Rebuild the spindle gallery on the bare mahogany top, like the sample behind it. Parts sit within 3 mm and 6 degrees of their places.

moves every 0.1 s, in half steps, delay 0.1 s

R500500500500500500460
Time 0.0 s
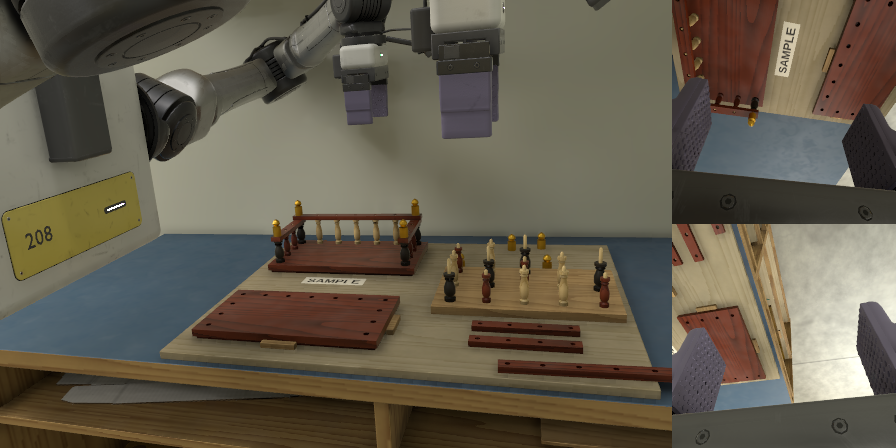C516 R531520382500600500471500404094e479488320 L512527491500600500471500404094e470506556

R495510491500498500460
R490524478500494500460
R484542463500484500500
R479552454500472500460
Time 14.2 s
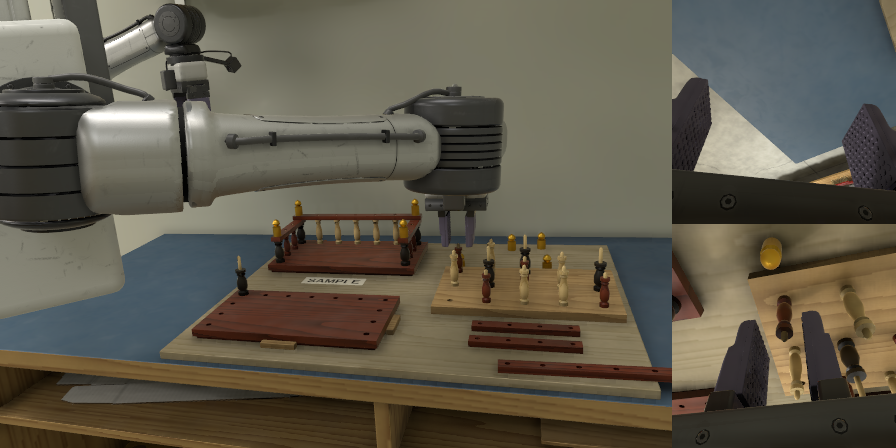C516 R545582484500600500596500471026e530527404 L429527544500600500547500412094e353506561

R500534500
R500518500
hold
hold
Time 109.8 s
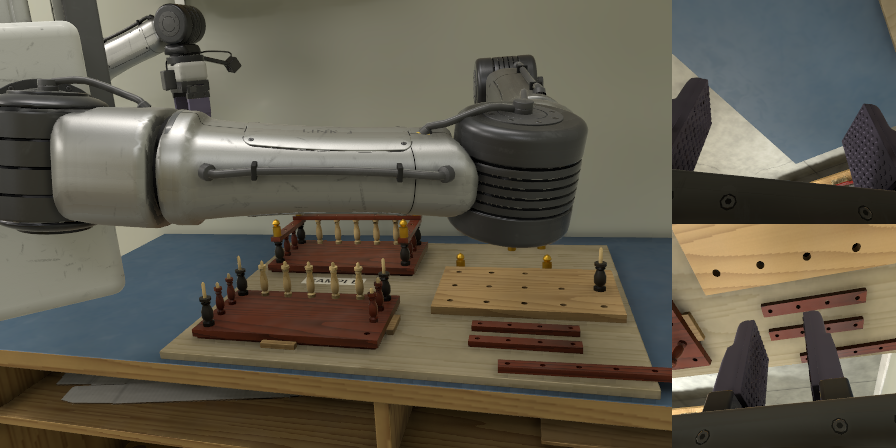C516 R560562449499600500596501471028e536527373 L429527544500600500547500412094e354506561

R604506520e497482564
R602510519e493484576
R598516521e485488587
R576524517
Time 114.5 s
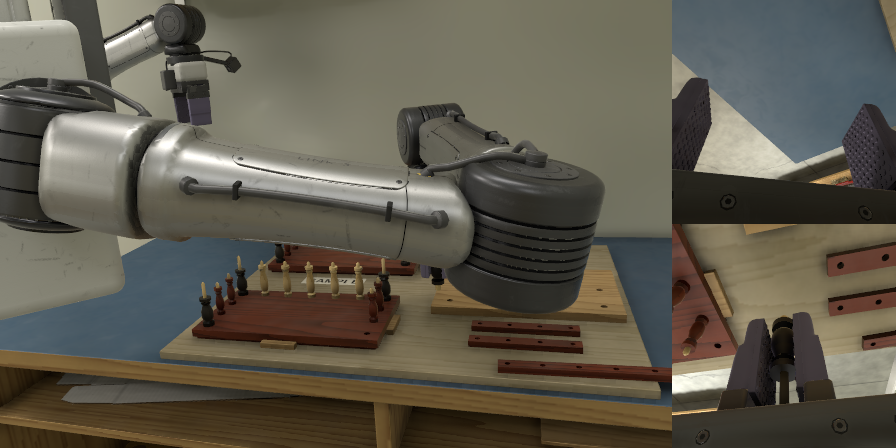C516 R524574435501600500596499471015e533536354 L429527544500600500547500412094e353506561

R405514476e497516495
R424522479
R453528488
R481534495
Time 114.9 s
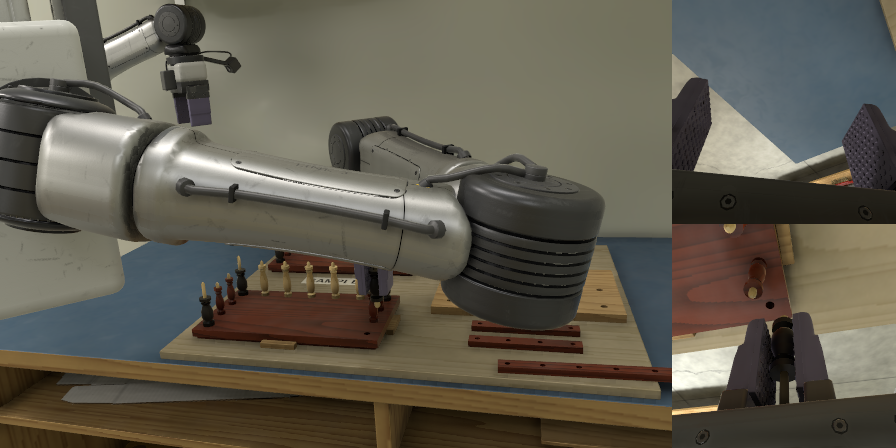C516 R506577430500600500596500471015e532540354 L429527544500600500547500412094e354506561

R498526500
R502512500
hold
hold
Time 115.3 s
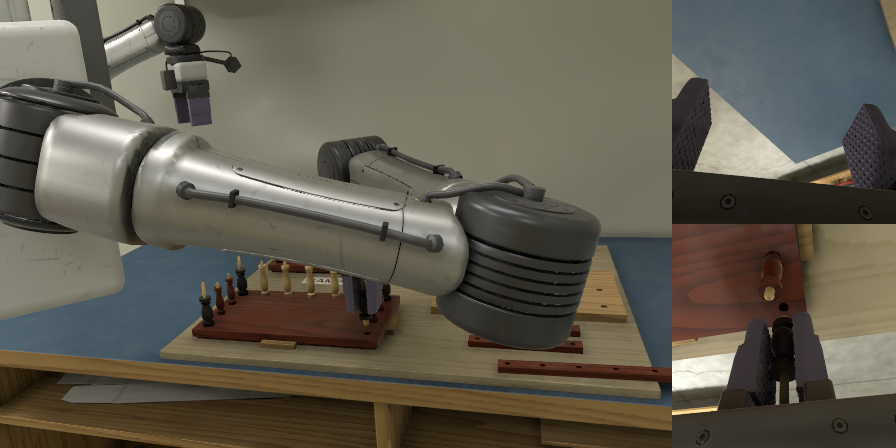C516 R505581430500600500596500471015e532541353 L429527544500600500547500412094e354506561

R500508502
R500514502
R500516500
R500516500
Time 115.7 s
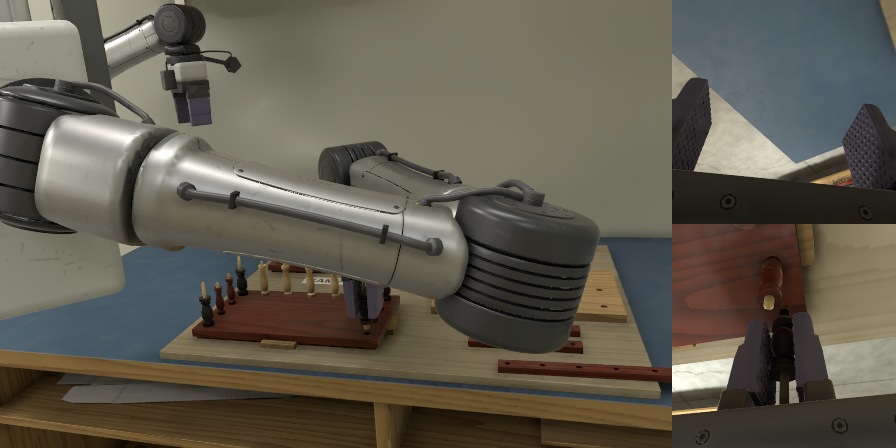C516 R505584430500600500596500471015e531543353 L429527544500600500547500412094e354506561

R500516500
R500514500
R500512500
R500510500
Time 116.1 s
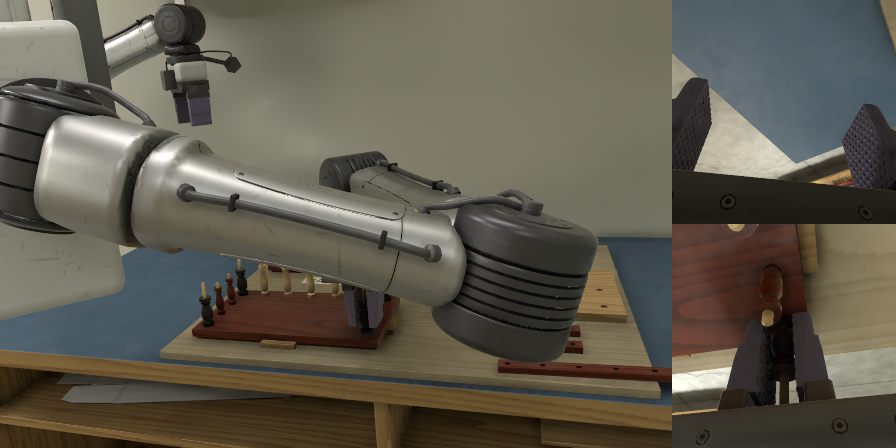C516 R505587430500600500596500471015e531544353 L429527544500600500547500412094e354506561

hold
hold
R500502500500500500510
R500502500500500500508
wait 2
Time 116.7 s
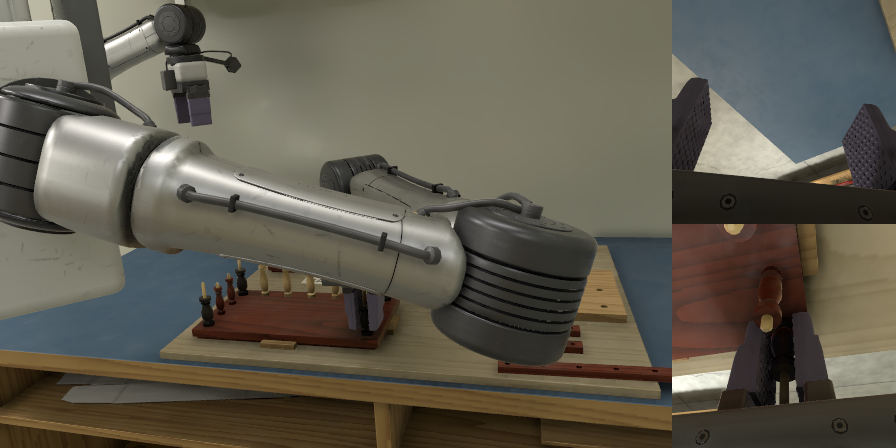C516 R505587430500600500596500471018e531545353 L429527544500600500547500412094e354506561

hold
hold
R500490500
R500470500
R500442500500496500500
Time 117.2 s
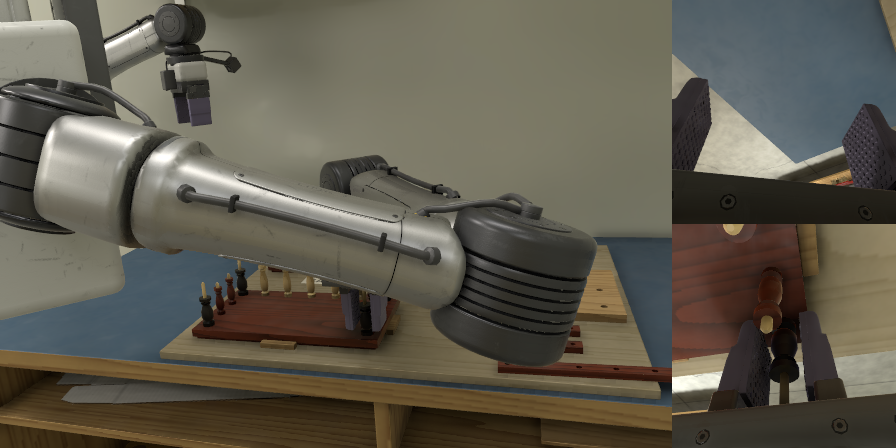C516 R505586430500600500596500471023e531543353 L429527544500600500547500412094e354506561

R502416500500494500500
R510412500500484500503
R520430501500472500500
R530456501500464500500
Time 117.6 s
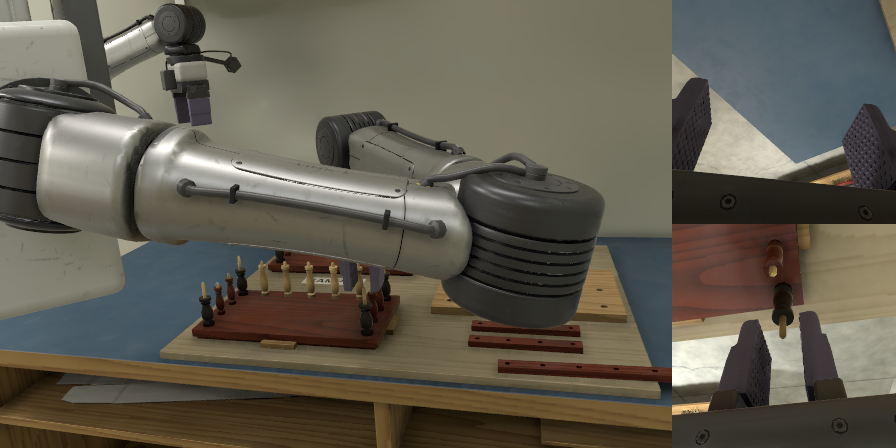C516 R506570430500600500598500479023e534535354 L429527544500600500547500412094e354506561

R540480501500462500500
R547498500500462500500
R548508502500462500500
R548510502500462500500
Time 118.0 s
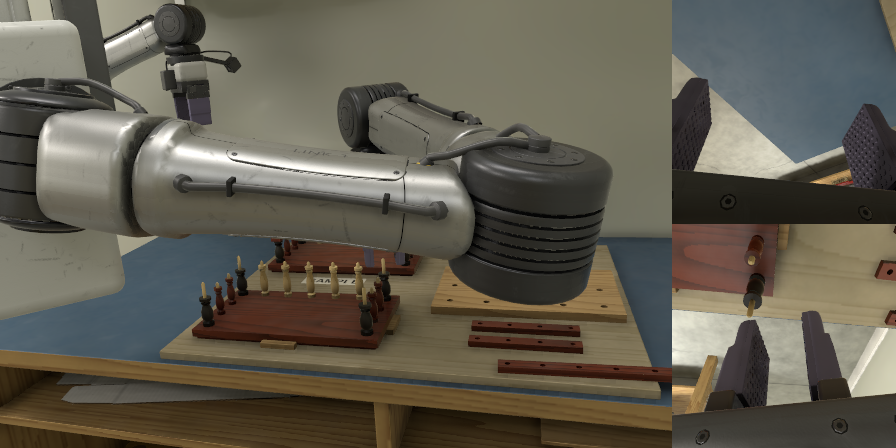C516 R514566431500600500600500506026e533532352 L429527544500600500547500412094e354506561

R548512502500462500500
R546512502500462500500
R546512502500462500500
R548510502500462498500
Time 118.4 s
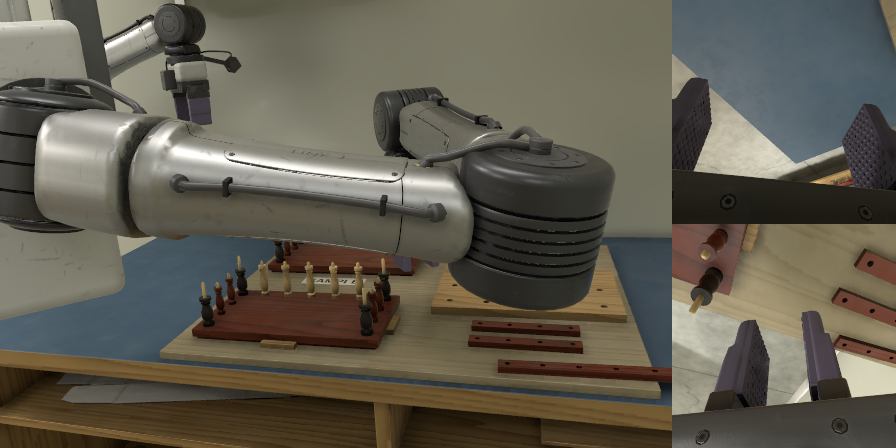C516 R524569431499600500594501534026e533533350 L429527544500600500547500412094e354506561

R549510500500462498500
R547510500500462500500e500492498
R546510502500462500500
R548510502500462500500
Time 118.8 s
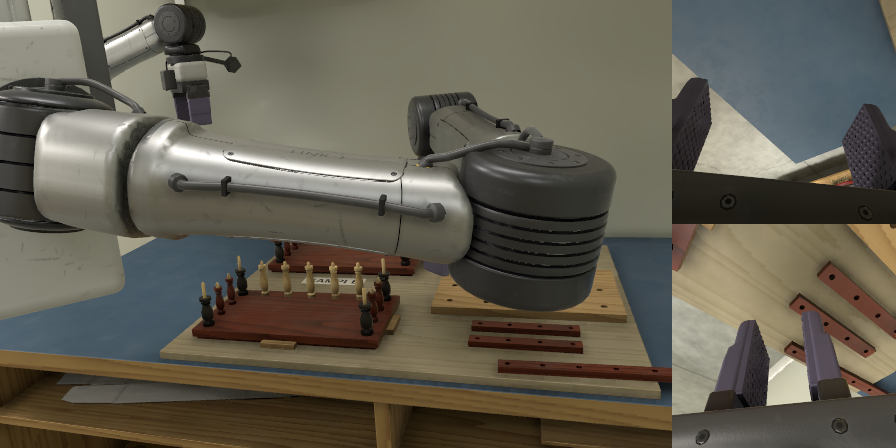C516 R534571431500600500582501558026e533532350 L429527544500600500547500412094e353506561

R546512502500460500500
R546512502500460498500
R546512502500462498500
R548512502500462500500
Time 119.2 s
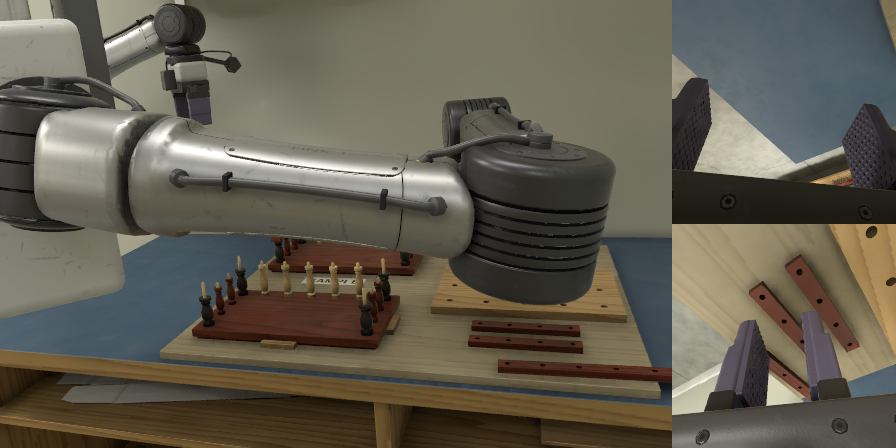C516 R544573432500600500562500579026e533532351 L429527544500600500547500412094e353506561

R546514502500462500500
R542524501500462500500
R538544500500464500500
R528554501500472500500
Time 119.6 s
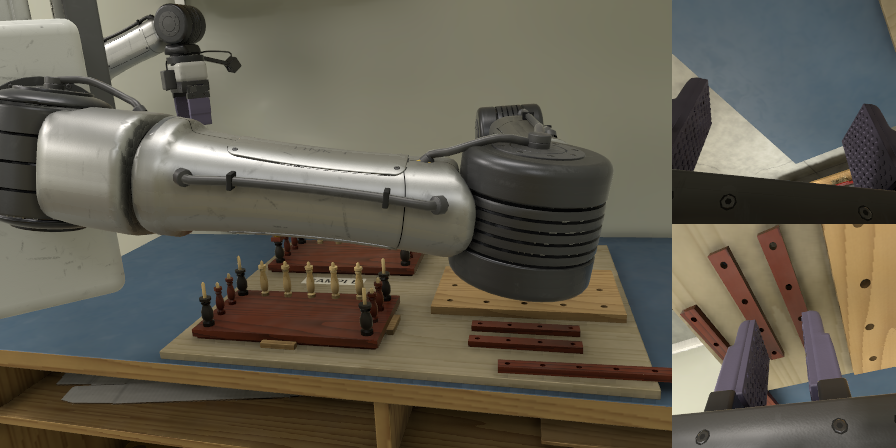C516 R554578432500600499538501592026e534533353 L429527544500600500547500412094e353506561

R514554500500484498500
R504540501
hold
R500504500
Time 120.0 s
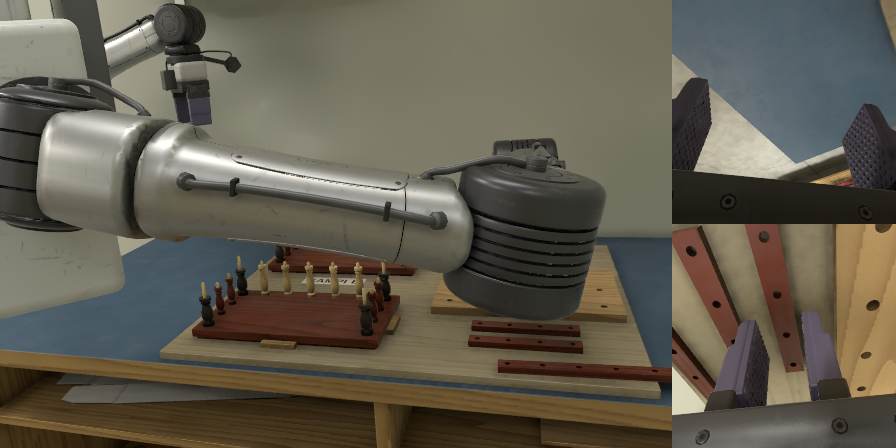C516 R556587432500600499529500596026e533537354 L429527544500600500547500412094e353506561

hold
hold
R500516498
R501530496
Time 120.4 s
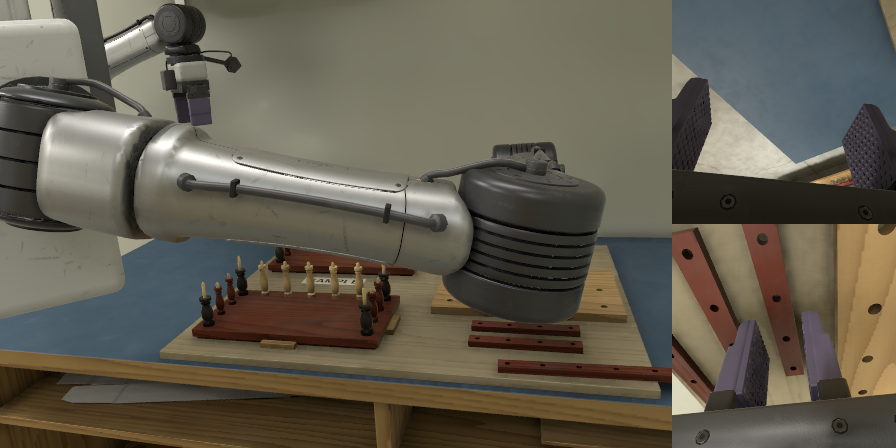C516 R557587432500600500529500596026e533537354 L429527544500600500547500412094e353506561

R498534498
R498526500e498508500
R500516500
hold
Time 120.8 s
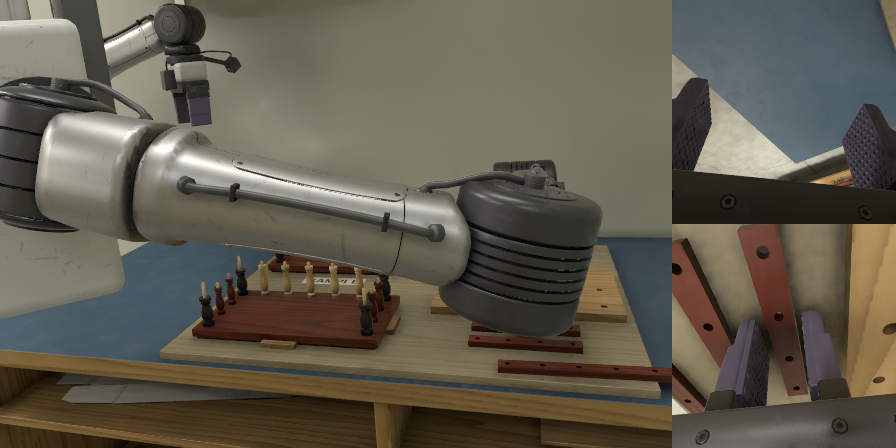C516 R556594432500600500529500596026e532540354 L429527544500600500547500412094e353506561

hold
R500500500500500500473
hold
hold
hold
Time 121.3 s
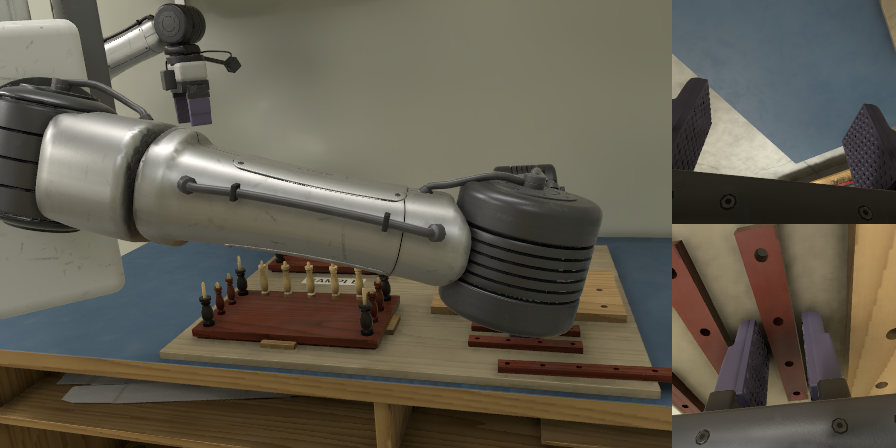C516 R557594432500600500529500596021e532540354 L429527544500600500547500412094e353506561

hold
hold
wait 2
R500484500
R498468500
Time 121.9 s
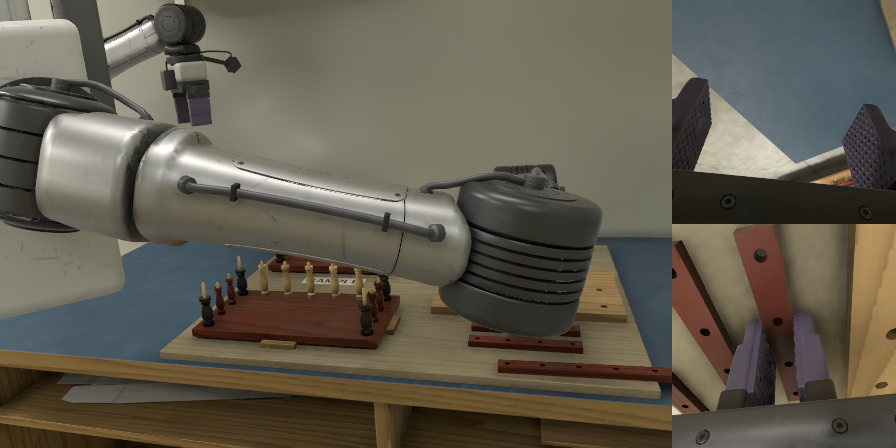C516 R556593432500600500529500596016e532539354 L429527544500600500547500412094e354506561

R493458503500502500500
R483458505500506502500
R453460514500514502500
R426464520500524500500
